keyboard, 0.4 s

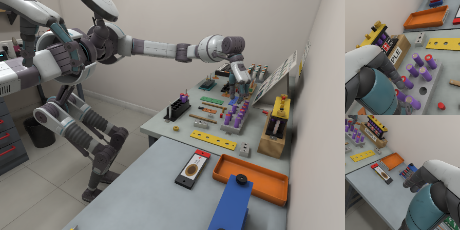R -299 135 499, 1 100 0, 98 -1 -19, 119, tips 21 -14 152, 30 130 154, 6 130 155. L 313 386 869, 0 100 0, -35 0 94, 17, tips 21 -32 153, 23 -84 154, 8 -54 93. Base. Camera 1296, 1 49 87, 100 -2 0

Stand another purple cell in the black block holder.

L> f7 x1
